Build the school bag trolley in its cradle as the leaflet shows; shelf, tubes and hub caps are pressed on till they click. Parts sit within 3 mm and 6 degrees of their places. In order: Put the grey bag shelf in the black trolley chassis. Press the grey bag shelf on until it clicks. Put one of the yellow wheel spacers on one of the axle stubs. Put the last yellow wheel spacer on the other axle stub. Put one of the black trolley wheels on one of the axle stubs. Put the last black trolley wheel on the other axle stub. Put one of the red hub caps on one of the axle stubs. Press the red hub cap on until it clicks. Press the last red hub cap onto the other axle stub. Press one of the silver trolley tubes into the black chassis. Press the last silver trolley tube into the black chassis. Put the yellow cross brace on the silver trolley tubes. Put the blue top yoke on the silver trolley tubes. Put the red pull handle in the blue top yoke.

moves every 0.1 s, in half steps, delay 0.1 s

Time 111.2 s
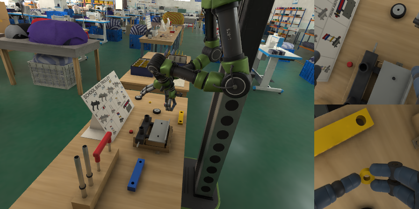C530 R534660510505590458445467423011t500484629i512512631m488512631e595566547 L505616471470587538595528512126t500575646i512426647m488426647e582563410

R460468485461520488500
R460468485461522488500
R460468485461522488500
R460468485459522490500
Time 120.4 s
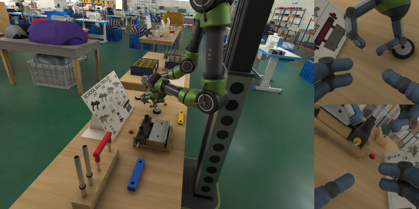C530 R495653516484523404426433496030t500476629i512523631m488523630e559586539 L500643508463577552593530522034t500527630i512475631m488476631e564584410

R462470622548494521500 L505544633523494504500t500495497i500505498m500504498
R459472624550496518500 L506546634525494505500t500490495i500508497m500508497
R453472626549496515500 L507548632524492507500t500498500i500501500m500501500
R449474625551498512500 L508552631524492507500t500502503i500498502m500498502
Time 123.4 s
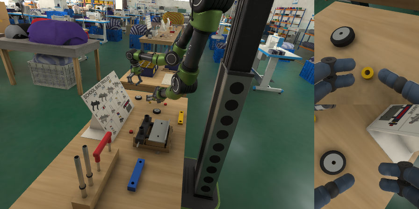C530 R465644572489584447431455443030t500476629i512523631m488523630e535580552 L499668560450554567587529541028t500523630i512478630m488478630e539583449

L490524513
L493514508
hold
hold
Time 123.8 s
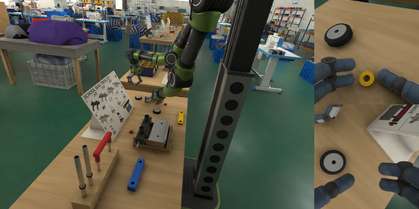C530 R465644572489584447431455443030t500476629i512523631m488523630e535580552 L497672563450554567587529541028t500523629i512478630m488478630e535581457

L501504498500500500500t500502501
hold
hold
Lt500503502
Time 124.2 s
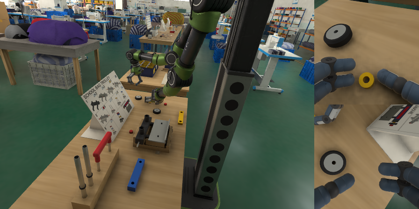C530 R465644572489584447431455443030t500476629i512523631m488523630e535579552 L497672563450554568587528541027t500522628i512478630m488478630e535580458

Rt500500501 Lt500504502
Rt500493507i500506506m500506506
Rt500478516i500521515m500521515 Lt500505503
Rt500460517i500539517m500539517
Rt500459510i500544510m500543510
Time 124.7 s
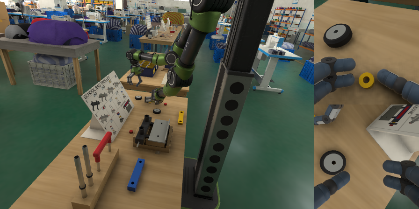C530 R465644572489584447431455443055t500463640i512535641m488535641e535579552 L497672563450554568587528541027t500522628i512478630m488478630e535580458

Ri500531502m500531502 Lt500505503
Rt500484498i500515498m500516498 Lt500506503
Ri500505499
Lt500506504
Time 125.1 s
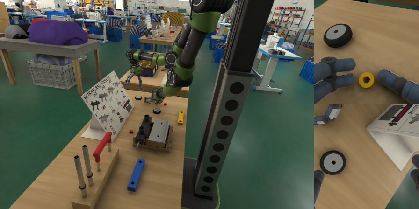C530 R465644572489584447431455443126t500427646i512572647m488573647e535579552 L497672563450554568587528541027t500522628i512478630m488478630e535580458

Lt500500503i500504500m500504500
Lt500497501i500505500m500505500
Lt500496501
Lt500495500i500505500m500505500
Lt500496500i500505500m500505500
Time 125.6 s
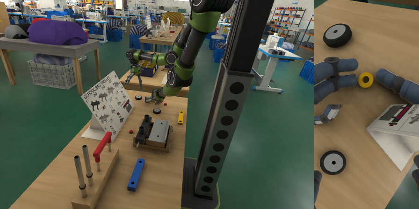C530 R465644572489584447431455443126t500425645i512574647m488574646e535579552 L497672563450554568587528541021t500519629i512482630m488482630e535580458

Lt500496500i500505500m500505500
Lt500496500i500505500
Lt500501500i500505500m500500501
R501498498 Li500505500
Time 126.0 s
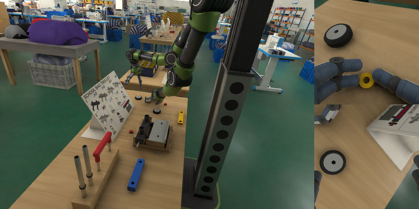C530 R465644572489584447431455443126t500425645i512574647m488574646e535579552 L497672563450554567586529541012t500515629i512487630m488484630e535580458

Li500505500
Li500505500
Li500505500
Lt500499500i500500499m500501500
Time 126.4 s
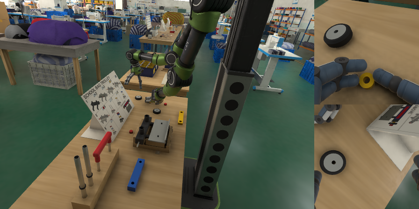C530 R465644572489584447431455443126t500425645i512574647m488574646e535579552 L497672563450554567586529541011t500517629i512492631m488484630e535580458

hold
L502500497t500498500i500498500m500502500
L502494497
L503486495
L502474497
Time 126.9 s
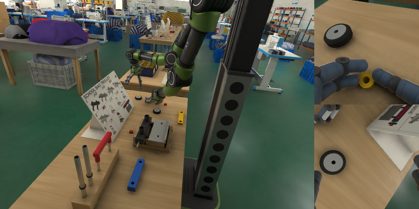C530 R465644572489584447431455443126t500425645i512574647m488574646e535579552 L497672563450554567587529541010t500515629i512493630m488484631e535580458

L500460496501498498500
L492444490500492493500
L481426482501486487500
L468410467499478478500
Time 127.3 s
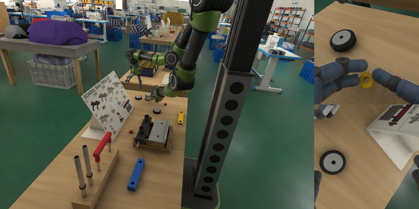C530 R465644572489584447431455443126t500425645i512574647m488574646e535580552 L496666563450556566586527543010t500515629i512493630m488484631e537582453

L460398453499472471500
L456396437498466468500
L456398425497464466500
L459404413498464464500
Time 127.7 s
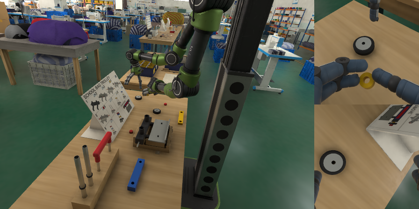C530 R465644572489584447431455443126t500425645i512574647m488574646e535579552 L490651555450564558582515555010t500515629i512493630m488484631e541585442

L461410402498464464500
L464420392498462464500
L468428386496462463500
L472436379496462463500
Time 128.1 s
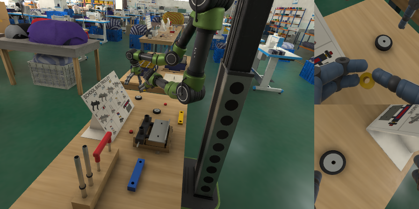C530 R465644572489584447431455443126t500425645i512574647m488574646e535579552 L484637540453574548572500570010t500515629i512493630m488484631e545586431

L475442374496464463500
L478450368498464464500
L481458363498464464500
L486466359498462464500
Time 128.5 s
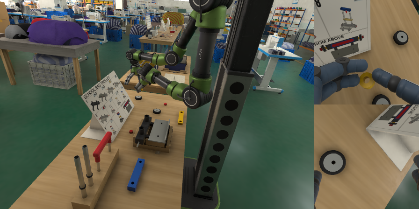C530 R465644572489584447431455443126t500425645i512574647m488574646e535579552 L480629520461583539555488582010t500515629i512493630m488484631e551586423

L490472357497462461500
L493478356497462461500
L495484355496464463500
L498490355498464464500
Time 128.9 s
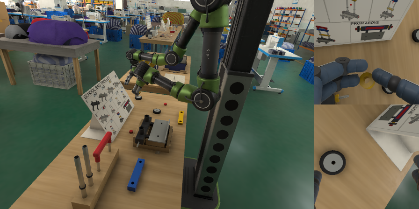C530 R465644572489584447431455443126t500425645i512574647m488574646e535579552 L478624498472591531534479592010t500515629i512493630m488484631e560585419

L501496354498464464500
L504502356498462464500
L507508360498462464500
L508514361498462464500
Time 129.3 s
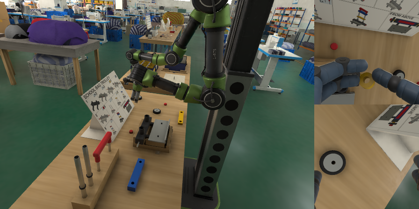C530 R465644572489584447431455443126t500425645i512574647m488574646e535579552 L479624475485595526511475596010t500515629i512493630m488484631e568584421

L509518363499462462500
L512524367498462464500
L514528371498462464500
L514532375498462464500
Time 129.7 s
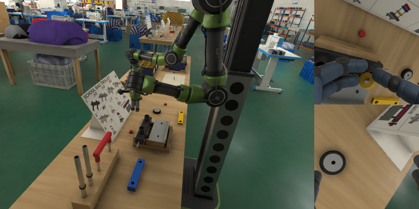C530 R465644572489584447431455443126t500425645i512574647m488574646e535579552 L480626454498597525486475596010t500515629i512493630m488484631e570584427

L515538381500462465500
L514542387500462465500
L514546394502462466500
L514550402502462466500
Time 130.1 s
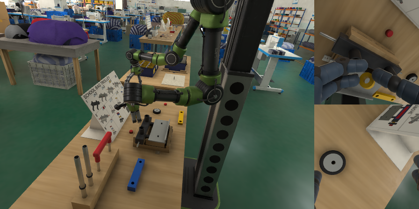C530 R465644572489584447431455443126t500425645i512574647m488574646e535579552 L483632435512596526462480590010t500515629i512493630m488484631e566585432

L515554409502462466500
L514558418502460466500
L513560424502460466500
L512562433502460469500
